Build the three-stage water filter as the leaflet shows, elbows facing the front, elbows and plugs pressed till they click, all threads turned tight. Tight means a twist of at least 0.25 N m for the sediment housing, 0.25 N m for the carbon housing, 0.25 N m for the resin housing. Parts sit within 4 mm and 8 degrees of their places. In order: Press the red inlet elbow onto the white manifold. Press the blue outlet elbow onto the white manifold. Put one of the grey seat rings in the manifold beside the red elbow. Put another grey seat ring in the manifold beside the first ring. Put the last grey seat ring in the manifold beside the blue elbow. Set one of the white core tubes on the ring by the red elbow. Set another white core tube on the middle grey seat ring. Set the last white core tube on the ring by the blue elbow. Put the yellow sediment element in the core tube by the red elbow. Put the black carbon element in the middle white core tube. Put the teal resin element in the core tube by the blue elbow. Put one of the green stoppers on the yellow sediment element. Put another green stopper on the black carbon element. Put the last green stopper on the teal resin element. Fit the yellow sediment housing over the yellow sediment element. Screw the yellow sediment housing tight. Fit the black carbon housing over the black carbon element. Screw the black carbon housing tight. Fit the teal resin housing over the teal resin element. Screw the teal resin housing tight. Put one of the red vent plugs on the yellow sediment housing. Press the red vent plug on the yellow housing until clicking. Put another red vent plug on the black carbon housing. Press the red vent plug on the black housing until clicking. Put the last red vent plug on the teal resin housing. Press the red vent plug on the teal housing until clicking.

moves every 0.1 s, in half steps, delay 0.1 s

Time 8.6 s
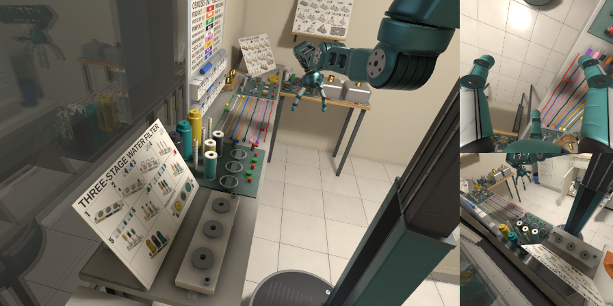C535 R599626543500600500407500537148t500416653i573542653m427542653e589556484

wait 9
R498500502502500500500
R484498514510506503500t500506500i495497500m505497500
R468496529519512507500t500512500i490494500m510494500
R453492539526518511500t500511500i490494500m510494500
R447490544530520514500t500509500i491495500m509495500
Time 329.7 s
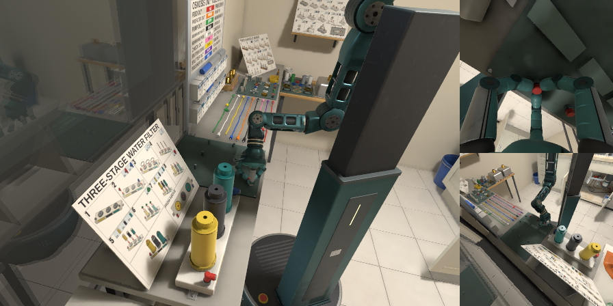C535 R535674455500600500500500600013t500486637i513508637m487508637e600605472

Rt500504496i493496494m507496494
Ri494497495m506496495
R500496500t500503498
R500490500m505497497
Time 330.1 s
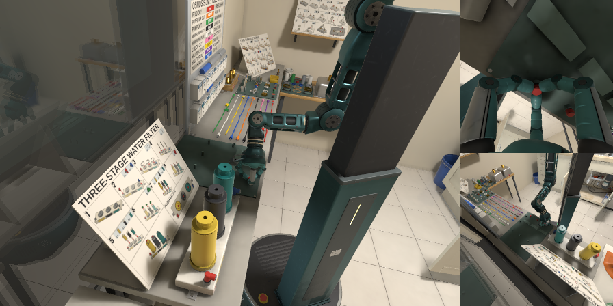C535 R535674455500600500500500600011t500487635i512507635m488507635e600605472

R500484500
R500480500i495497497
R500486500
hold
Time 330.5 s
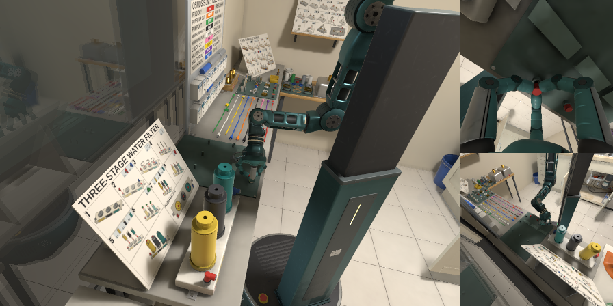C535 R535671455500600500500500600011t500487635i512507635m488507635e600605472

hold
hold
R500482500
R500464500
R497440496
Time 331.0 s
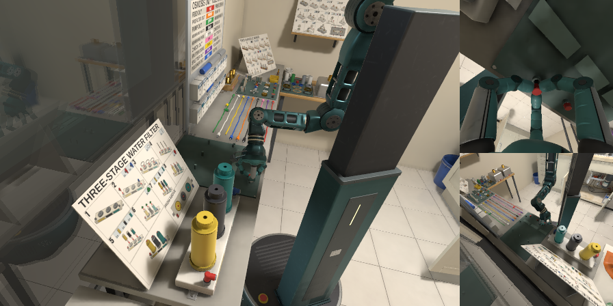C535 R535670455500600500500500600011t500487635i512507635m488507635e600605472

R497424492
R491406481
R485400468
R477400449
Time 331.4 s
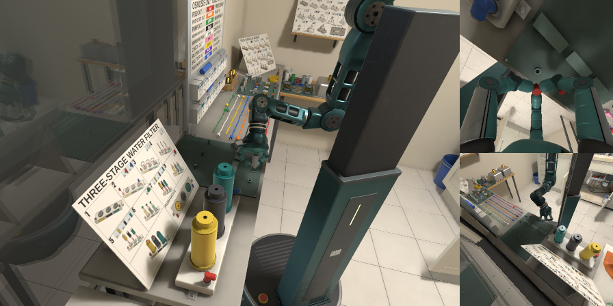C535 R534655454500600500501500600011t500487635i512507635m488507635e600605472

R473410433500502500500
R467420422500504500500
R466432414500506500500
R461442406500508500500
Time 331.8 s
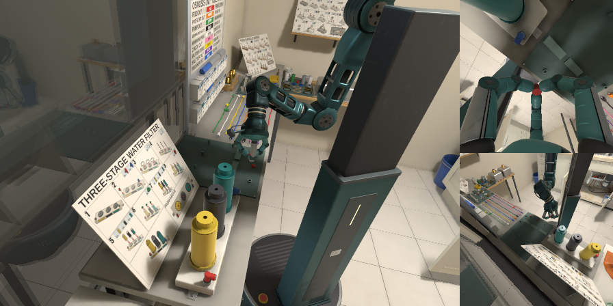C535 R529636441500600500502500600011t500487635i512507635m488507635e589604469

R460450402500510498500
R458458399498514498500
R458464397498516500500
R458470397498518502500
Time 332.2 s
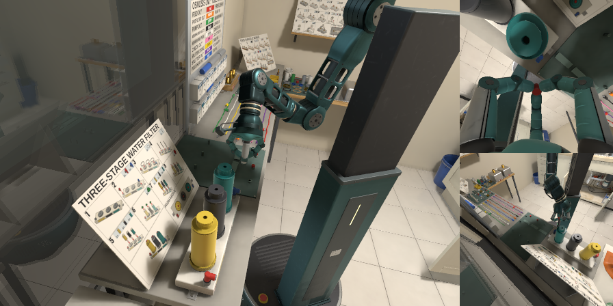C535 R521625421501600501509499600011t500487635i512507635m488507635e575600461

R457472395498518502500
R457474395498520500500
R455476395500522500500
R455478395500524502500
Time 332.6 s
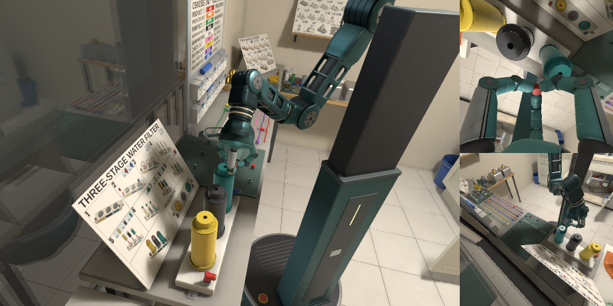C535 R512619400501600500522500598011t500487635i512507635m488507635e565593448

R455482393498524502500
R455490393498524502500
R455498395498526502500
R461514408498524502500
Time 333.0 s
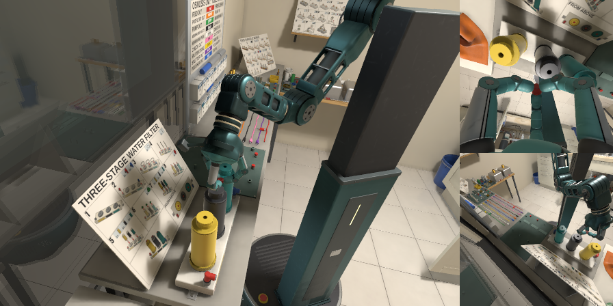C535 R504616381501600500536499593011t500487635i512507635m488507635e557581434

R468528426498520502500t500502499
R480536458
R490534483498504502500
R496526501
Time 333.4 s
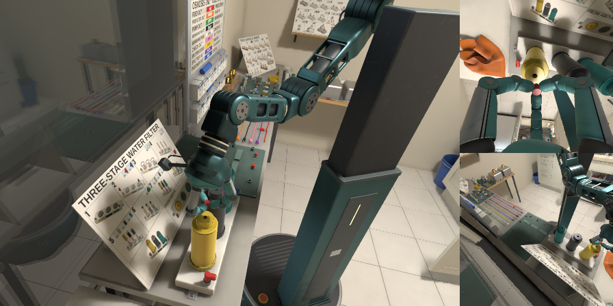C535 R497620362500600500550499587011t500487635i512507635m488507635e552569423

hold
hold
hold
R500506500
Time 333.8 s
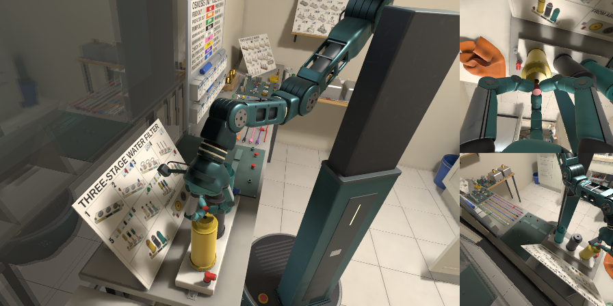C535 R496623362500600500550500586011t500487635i512507635m488507635e552570423

R500510500
R500512500
R500512500
R500510500
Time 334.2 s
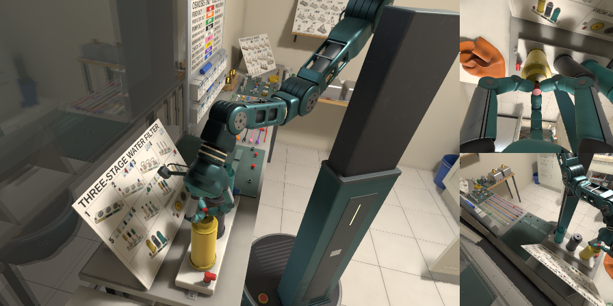C535 R496625362500600500550500586011t500487635i512507635m488507635e552570423

R500510502
hold
hold
hold
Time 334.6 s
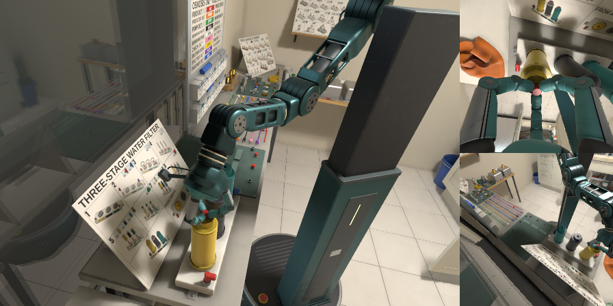C535 R496626362500600500550500586011t500487635i512507635m488507635e552570423

hold
Rt500504497i492496495m508495495
R500502500t500510492i484491487m515491487
R500508500t500516487i478487479m522487479
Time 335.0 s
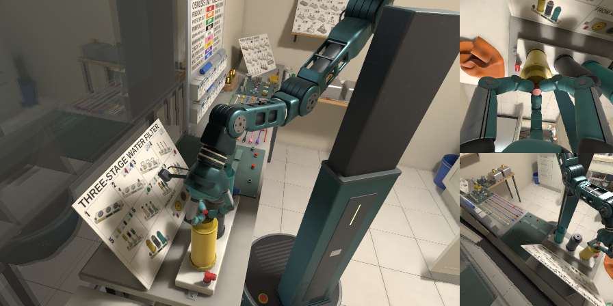C535 R496626362500600500550500586011t500487635i512507635m488507635e552570423

R500512500
R500516500t500514490m521487481
R500520500t500514490i478488480
R500524500t500515490i477487480m522487481
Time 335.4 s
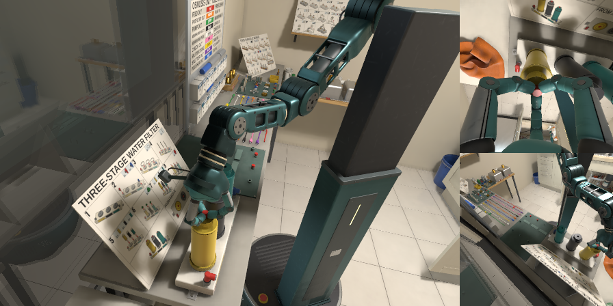C535 R496628362499600499550501586009t500488633i511507634m488507633e552570423

R500528500t500515489i477487479m523487480
R500532500t500516489i476487479
R500536502t500516488i476486478m524486479
R500536502t500518485i474485475m526485475
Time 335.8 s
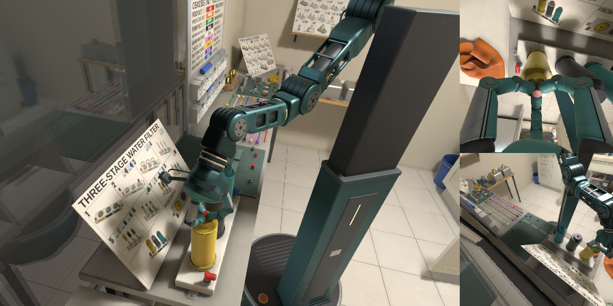C535 R496629362499600499550502586008t500489632i511506632m488507632e552569423

R500534502t500519485
R500526502i474485475
R500516502t500519485i473485474m527484475
R500508502
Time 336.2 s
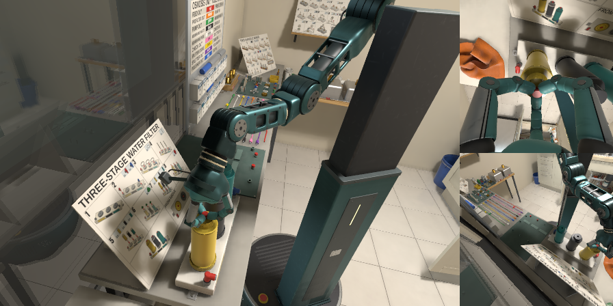C535 R496629362498600499550502586008t500489632i511506631m489507631e552569423

R500500502
R500498502
Rt500518485i474485474m526485475
Rt500516488i477487479m523486479
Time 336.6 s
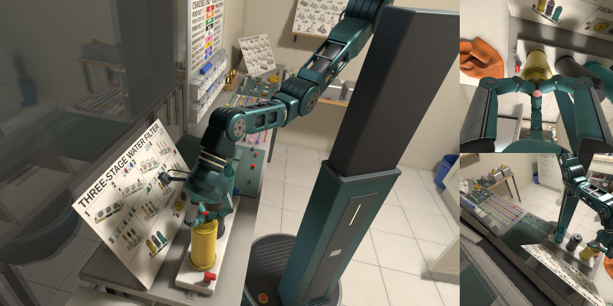C535 R496628362500600500550500586008t500489632i511506633m489507632e552570423

Rt500514489i478488481m522487481
Rt500511492i483490486m517490486
Rt500504497i493496496m507496496
Rt500500499i499500500m501500500
Rt500499500i500500499m500500499
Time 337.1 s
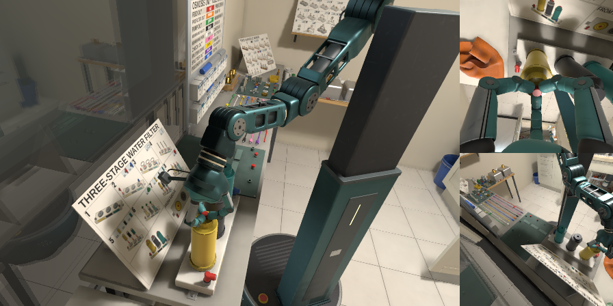C535 R496628362500600500550500586010t500488633i512507634m488507634e552570423

Rt500499499i500500499m500500499
Rt500498499i501500499m499500499
Rt500494500i504502500m496502500
Rt500492502i506504502m494503502
Rt500494503i508504503m493504503
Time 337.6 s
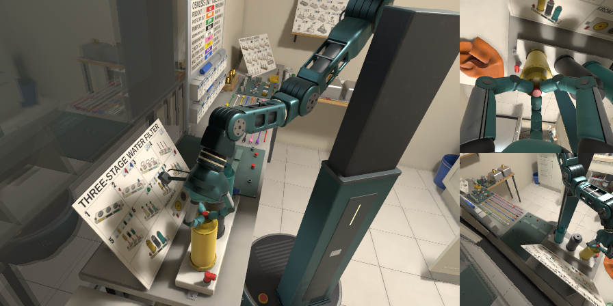C535 R496628362500600500550500586015t500484633i514508633m486508633e552570423

Rt500496503i507504504m493504504
Rt500497503i506504504m494503504
R502496500m495503504
R502490500t500497502
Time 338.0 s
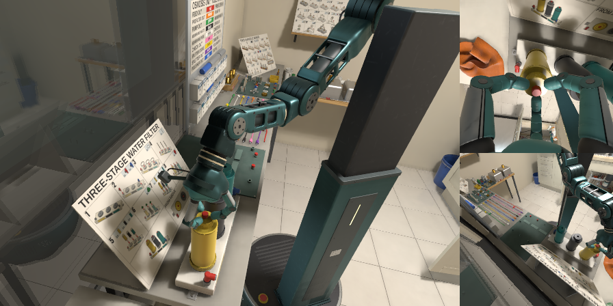C535 R496628362500600500550501586028t500478636i520511636m480512635e552570423

R500476500t500499501i500500501
R502464502t500501500i497498499m501499500
R510466515m503498498
R518482526t500501499m504498498
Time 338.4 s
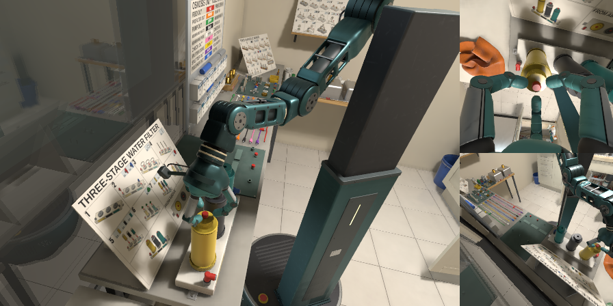C535 R496623362500600500550500586034t500476637i522513638m477513638e553570424

R515500524
R508510515
R503518506
R500520500
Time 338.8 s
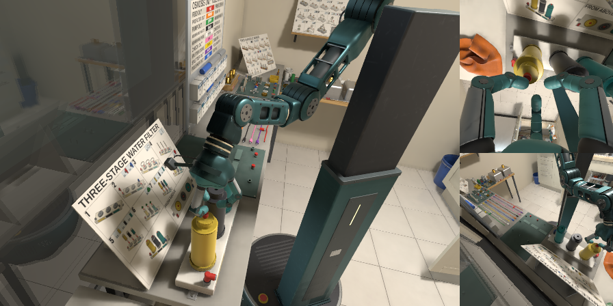C535 R499622366500600500550501586029t500477637i520511637m480511637e555575427

R500522500
R502518500
R503520504
R503522504
